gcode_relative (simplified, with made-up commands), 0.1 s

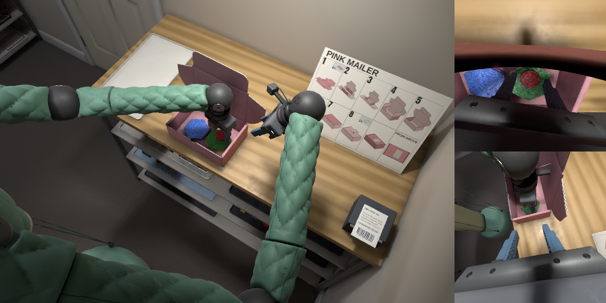R 741 -411 228, -3 57 -82, 100 -2 -6, 50. L 751 -253 42, 0 0 -100, -20 -98 0, 55. Base. Camera 216 -646 1095, 40 28 -87, 54 -84 -2

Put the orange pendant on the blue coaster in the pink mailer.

T2 G91 G1 X-0.5 Y2.6 Z18.9 A0.1 B0.0 C-0.5 S54.6
